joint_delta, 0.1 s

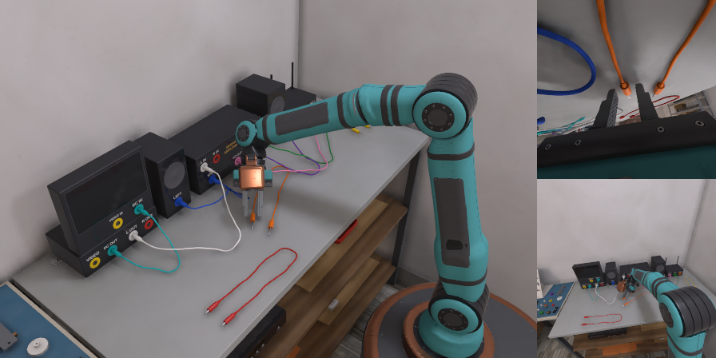R joints -4 10 109 35 84 -129, 637 172 21, -34 55 -77, -85 -53 -1, 29. Camera -19 1035 955, 46 -66 -60, -83 -56 -2

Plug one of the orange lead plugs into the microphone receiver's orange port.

R500501503500496498500
